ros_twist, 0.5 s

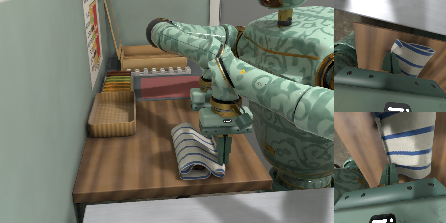R 404 58 28, 0 1 -100, 95 -30 -1, 2. L 442 190 28, -1 -2 -100, 95 -30 0, 2. Base. Camera 810 809 448, -32 -86 -39, -93 36 -2

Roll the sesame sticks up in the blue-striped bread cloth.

right_twist: {linear: {x: 0.000, y: 0.000, z: 0.000}, angular: {x: 0.00, y: 0.00, z: 0.00}}
right_gripper: {position: 0.001}
left_twist: {linear: {x: 0.000, y: 0.000, z: 0.000}, angular: {x: 0.00, y: 0.00, z: 0.00}}
left_gripper: {position: 0.000}
cmd_vel: {linear: {x: 0.000, y: 0.000}, angular: {z: 0.000}}
